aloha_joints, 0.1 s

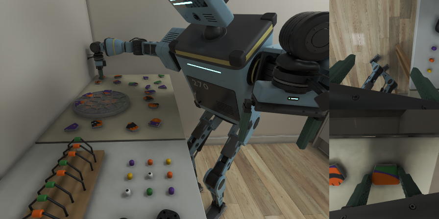R joints -5 86 38 47 87 -89 -20, 284 -825 17, -1 0 -100, -43 -90 0, 53. L joints 122 73 -60 121 -73 115 -90, 392 363 201, 0 0 -100, 61 -79 0, 110. Torso joints 324. Base. Camera 773 445 439, -58 -66 -48, -76 65 1
[2.131, 1.269, -1.042, 2.115, -1.281, 2.013, -1.577, 1.00, -0.080, 1.496, 0.660, 0.816, 1.519, -1.545, -0.358, 0.48, 0.324, 0.000, 0.000, 0.000]

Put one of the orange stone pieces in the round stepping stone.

[2.130, 1.270, -1.041, 2.116, -1.281, 2.012, -1.578, 1.00, -0.059, 1.486, 0.715, 0.832, 1.462, -1.594, -0.355, 0.39, 0.324, 0.000, 0.000, 0.000]
